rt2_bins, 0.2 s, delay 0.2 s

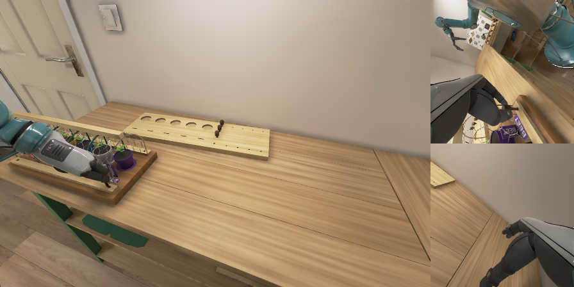R 502 -308 239, 0 0 -100, 100 0 0, 96, tips 15 -12 123, 21 106 124, 4 106 125. L 348 427 80, 39 6 -92, -15 99 0, 4, tips 15 -32 124, 16 -58 126, 6 -45 63. Base. Head 27 37. Camera 206 40 418, 70 37 -61, 46 -89 0

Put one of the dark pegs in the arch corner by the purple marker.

0 128 128 128 128 128 128 0 128 128 128 128 128 128 128 128 128 128 128 126 128 128 128 255 128 128 128 128 128 128 128 128 128 128 128 128 128 128
